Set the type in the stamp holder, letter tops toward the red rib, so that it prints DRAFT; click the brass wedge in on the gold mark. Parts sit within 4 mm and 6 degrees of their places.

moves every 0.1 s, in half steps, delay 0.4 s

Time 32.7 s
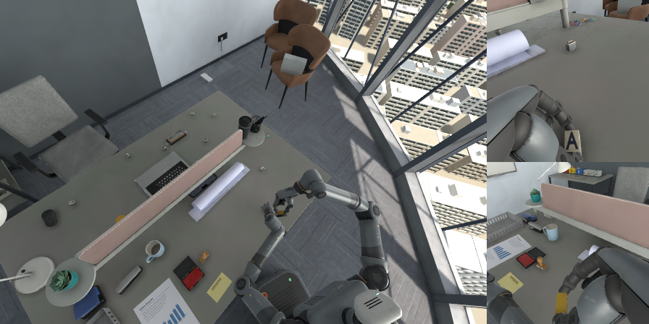C559 R573745330495579439405515527012t517527623i525565625m506545564r486543557e679737330 L583834357541590513548491413011t516473623i525435624m506456570r487460562e536795247

L500496500m500500497
L500488500m500499498r500499499
L496478498500498500500
L487466495500496500500
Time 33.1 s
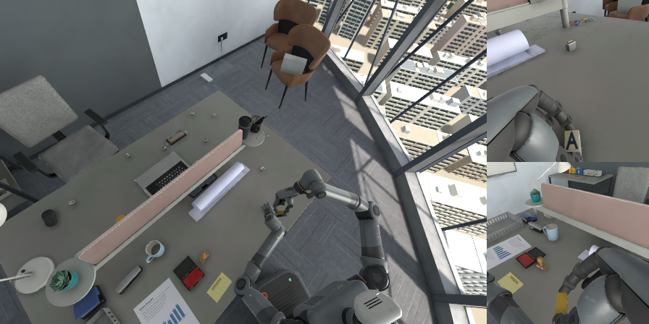C559 R573745330495579439405515527012t517527623i525565625m506545564r486543557e679737330 L583834357541590513548491413011t516473623i525435624m506456567r487460559e536795247

L472456489500492500500e475486491
L453450481499486497500e467484482
L435450474499480497500
L419450469501476498500
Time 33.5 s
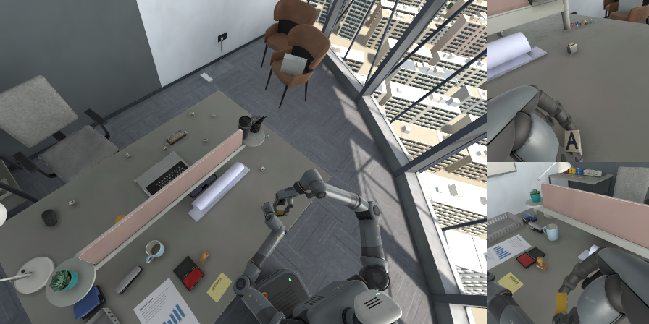C559 R573745330495579439405515527012t517527623i525565625m506545564r486543557e679737330 L583831357541590514549491413012t516473623i525435624m506455564r487458557e535794247

L411452467501474498500
L407452465501472498500
L408454464498472499500e466484461
L410454465498472499500e467480464
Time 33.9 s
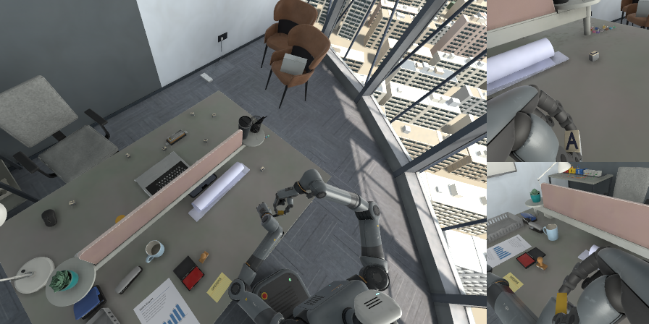C559 R573745330495579439405515527012t517527623i525565625m506545564r486543557e679737330 L574822353541590518557490418012t516473623i525435624m506455564r487458557e529792243

R504504502501498498500 L409452466501472498500e471482466
R509510509501496498500 L409454466501472498500e473484465
R514524517500492500500 L415456467500474500500e477482471
R522542526502488501500 L427460471500476500500e481484476
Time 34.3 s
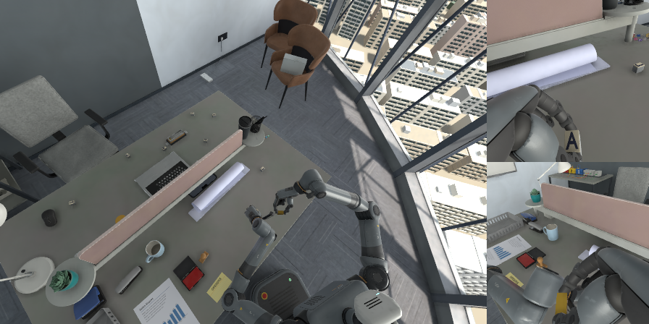C559 R573745330495579439405515527012t517527623i525565625m506545564r486543557e679737330 L551810345537589527574490433012t516473623i525435624m506455564r487458557e522790234

R528560531502484501500t502515496 L443470478500482500500t504486497i499515495r500499500e487488482
R530572532502482501500 L462480486500488500500e492490489
R527578530503482499500 L479490493500492500500
R521574525503482499500 L490496497
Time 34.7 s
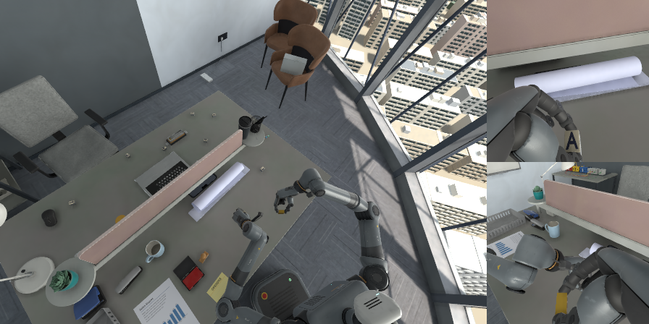C559 R575749332498579439404515523012t517527623i525565625m506545564r486543557e680738330 L532800339532588535585490449012t516473623i525435624m506455564r487458557e516786226

R515560518502486501500
R510538510502490501500
R506520506
hold
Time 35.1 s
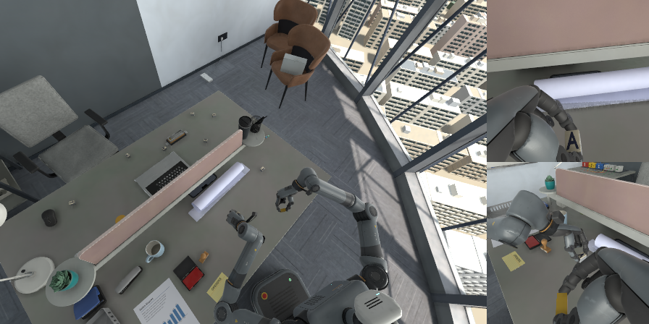C559 R582764339506580441402515511012t516527623i525565625m506545564r486543557e682745331 L525797336529588538590489457012t517473623i525435624m506455564r486457557e514784224

hold
hold
hold
B500500498
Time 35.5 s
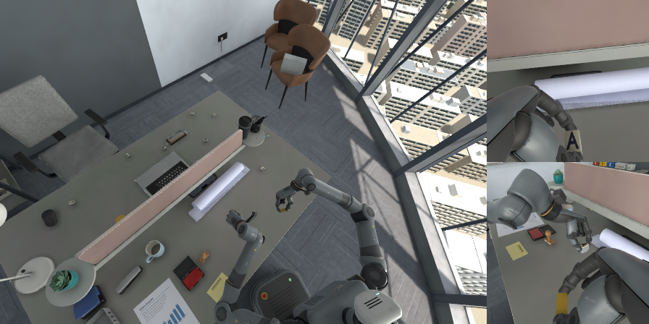C559 R584772341509581442401514505012t516527623i525565625m506545564r486543557e681749331 L525797336529588538590489457012t517473623i525435624m506455564r486457557e514784224

B500500490
B500500478
R504500502 B500500465
Rt504515496i498483494 L505498503 B500500454
B500500445
R503498499 B500500438
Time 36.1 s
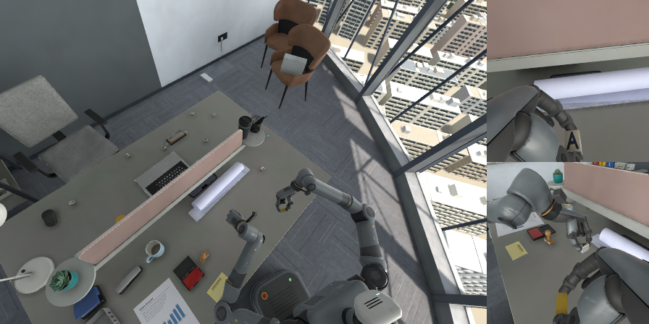C559 R584772342509581442401514506012t516527623i525565625m506545564r486543557e682749330 L525797337529588537589489456012t517473623i525435624m506455564r486457557e514784224

B500500432
L503500499500502500500 B500500426
R503500499 B500500422
B500500420
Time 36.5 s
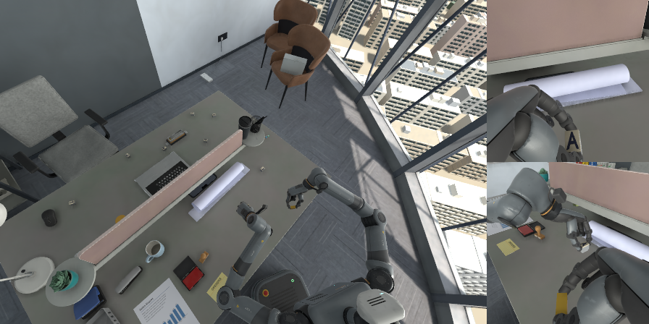C559 R602772347501581441403514518012t517527623i525565625m506545564r486543557e697750323 L543797350534588533583489445012t517473623i525435624m506455564r486457557e516784240

B500500420
B500500421
B500500425
B500500430
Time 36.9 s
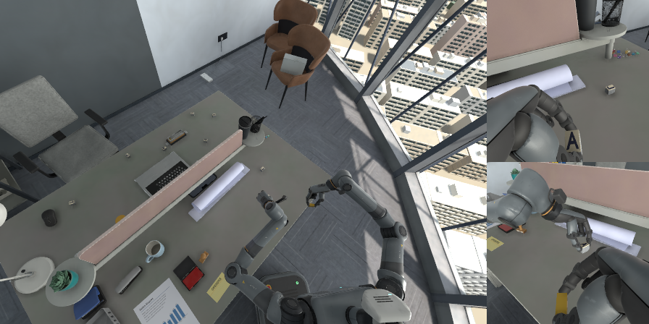C559 R627772351490581442408514536012t517527623i525565625m506545564r486543557e719750307 L569797364539588526571489430012t517473623i525435624m506455564r486457557e525784264

B500500437
B500500445
L497498501 B500500455
R497498501 L496498500 B500500466
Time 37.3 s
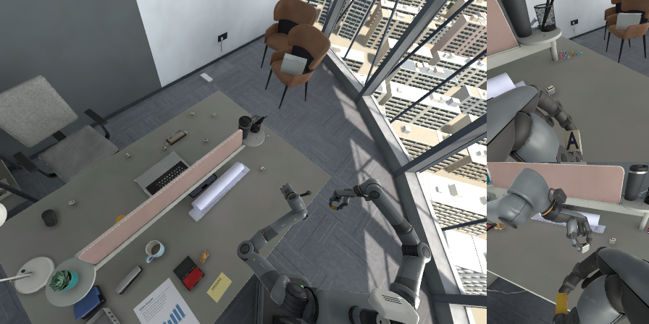C559 R663772348475581447420514559012t517527623i525565625m506545564r486543557e738750285 L611797376545588515550489414012t517473623i525435624m506455564r486457557e540784288

B500500476
R496500500 B500500487
R496500500 L496500500 B503500493
B511500487
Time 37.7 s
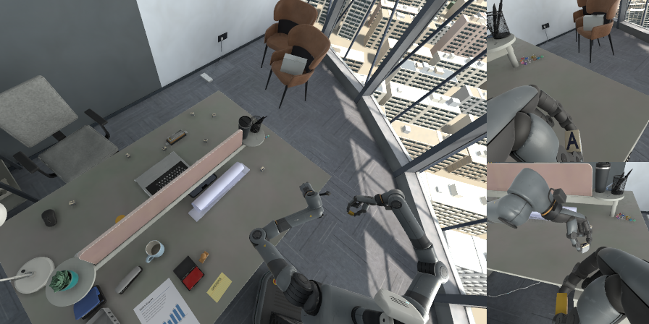C559 R684772341467581451430514570012t517527623i525565625m506545564r486543557e749750266 L637797377546588508536489407012t517473623i525435624m506455564r486457557e554784303

B522499473
R506502506 L507504504 B533499456
B543498445
R508502502 L508502502 B551497436
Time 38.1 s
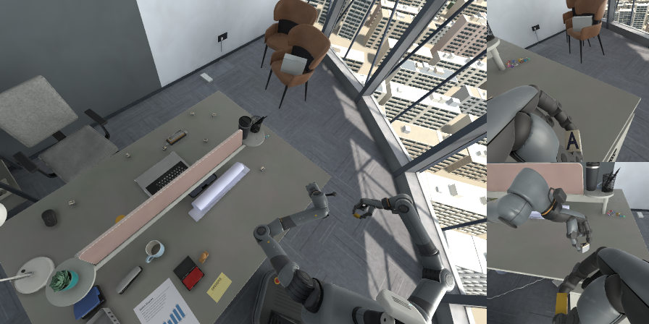C559 R691772338464581453435514574012t517527623i525565625m506545564r486543557e751750261 L647796377547588505530489405012t517473623i525435624m506455564r486457557e558784307

B556496429
L503500499 B558496427
B558496428
B556496431
